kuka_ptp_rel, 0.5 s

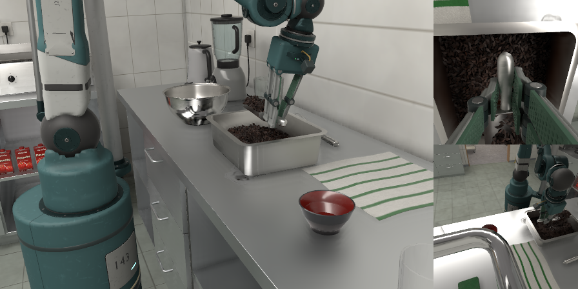R joints -34 4 126 9 101 -96, 448 334 142, -24 3 -97, -74 -66 17, 19. Torso joints 66. Camera 735 -716 460, -38 86 -34, 92 40 -4

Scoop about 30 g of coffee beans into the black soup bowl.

PTP_REL {A1 -3.04, A2 -1.01, A3 -6.23, A4 -16.97, A5 -2.14, A6 4.09}
GRIP(0.0)
